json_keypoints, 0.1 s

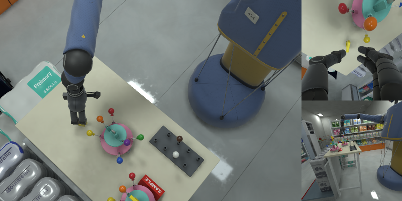R 913 -328 1031, 17 3 -99, 72 68 14, 33, tips 0 -28 176, 15 27 178, -15 27 178. Base. Camera 1018 132 2260, -26 -21 -94, -66 75 1
{"arm": {"points": [893.2, -331.4, 1149.0, 894.3, -345.9, 1027.0, 932.4, -309.7, 1034.6], "thumb": [0.0, -28.2, 176.2], "index": [15.2, 27.3, 178.3], "middle": [-15.2, 27.5, 177.9]}, "base": [0.0, 0.0, 0.000]}

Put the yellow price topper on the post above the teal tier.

{"arm": {"points": [917.4, -342.3, 1117.4, 905.5, -357.8, 996.0, 947.4, -325.4, 999.4], "thumb": [0.0, -28.2, 176.1], "index": [15.2, 27.6, 178.2], "middle": [-15.2, 27.6, 177.9]}, "base": [0.1, 0.0, 0.000]}
